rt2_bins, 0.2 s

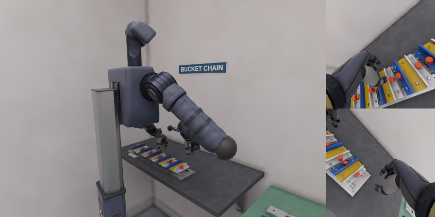R 348 -65 150, 1 0 -100, 90 43 1, 17, tips 15 24 124, 15 70 126, 6 43 74, -10 40 66, -22 39 59. L 316 211 101, 3 0 -100, -98 -19 -3, 21, tips 15 -21 125, 16 -71 125, 6 -44 74, -10 -40 66, -22 -39 60. Base. Camera -322 -890 617, 50 85 -18, 86 -51 -2

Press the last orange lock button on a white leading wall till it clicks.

0 128 128 128 128 128 128 209 128 128 128 128 128 128 128 128 128 128 128 128 128 128 128 128 140 144 128 128 128 180 128 129 128 128 126 128 128 128 128 128 128 128 128 128 128 128 128 128
